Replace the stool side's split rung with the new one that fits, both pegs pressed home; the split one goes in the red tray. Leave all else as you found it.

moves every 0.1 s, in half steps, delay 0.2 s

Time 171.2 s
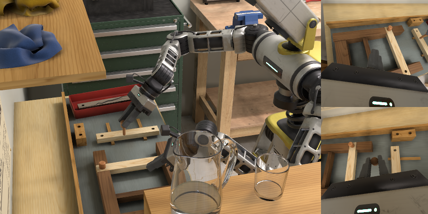C531 R469729590437572471458500591021e517693677 L491729533427567515520500598000e591730512

R589500445501488498500
R587502448500490500500
R579510453500492500500
R569518458500492500500
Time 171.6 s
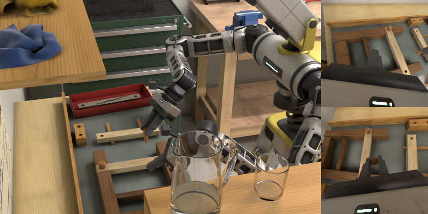C531 R489729579440573466451500587021e516695669 L491729533427567515520500598000e591731512

R546524472
R526524485
R510516495e500502496
hold
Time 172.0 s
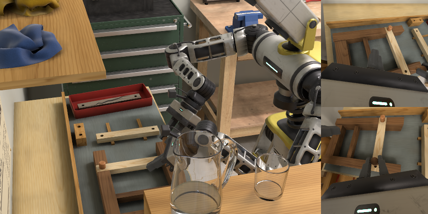C531 R503732570442572463446499584021e516698660 L491729533427567515520500598000e591731512

hold
hold
R498506499
R498512499499502497500
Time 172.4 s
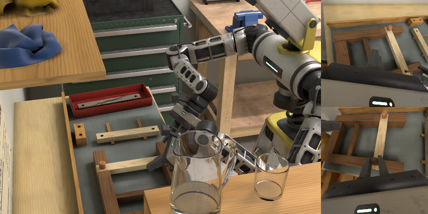C531 R505735569442572463446500584021e516698659 L491729533427567515520500598000e591730512

R501518498
R501520498500500500500
R500514500
hold
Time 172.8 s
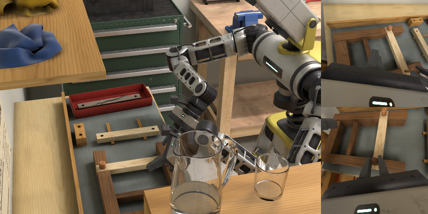C531 R505737569442573463447500585021e517699659 L491729533427567515520500598000e591730512

R500500500
hold
R500502500
R500510500
R500520500
R498524499
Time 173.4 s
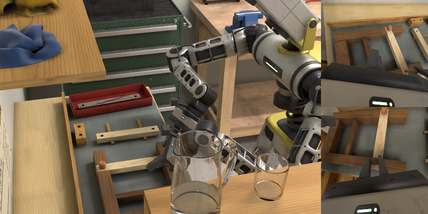C531 R505739569442573463447500585021e517700659 L491729533427567515520500598000e591730512

R498528499
R498530499
R497534498
R497534498
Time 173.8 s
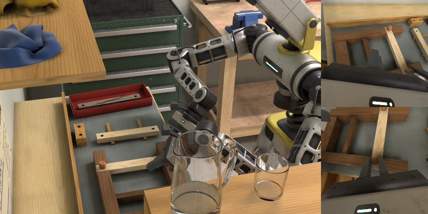C531 R505743569442573463447500585021e517703659 L491728533427567515520500598000e591730512

R495530497
R495528497
R497526498
R498514499
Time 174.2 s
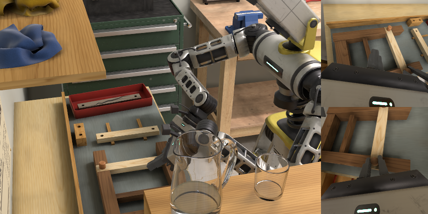C531 R505746569441571463447500585021e518705659 L491728533427567515520500598000e591730512

R500502500
R500498500
hold
hold
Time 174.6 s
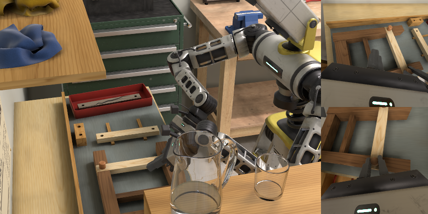C531 R504746569441572463447500585021e518705659 L491729533427567515520500598000e591731512

hold
R503498499500500500525
hold
hold
